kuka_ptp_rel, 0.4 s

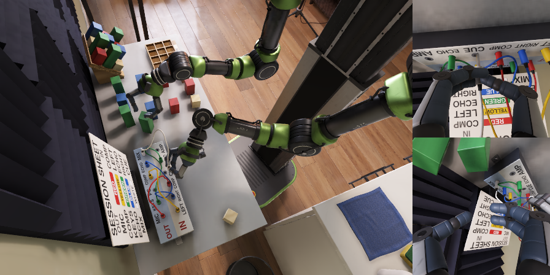R joints 19 -12 121 -4 -45 -127, 545 -316 968, 65 27 -72, -53 83 -16, 28, tips 0 -23 129, 12 22 131, -12 22 131. L joints -49 15 77 -61 -85 -46, 563 -104 877, 66 -14 -74, 35 93 14, 0, tips 0 7 128, 12 2 127, -12 -13 132. Torso joints 673. Base. Camera 679 177 1747, -32 -32 -89, -80 60 7

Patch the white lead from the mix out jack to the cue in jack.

R: GRIP(28.0)
L: PTP_REL {A1 0.40, A2 2.39, A3 -3.11, A4 -0.03, A5 0.70, A6 0.44}
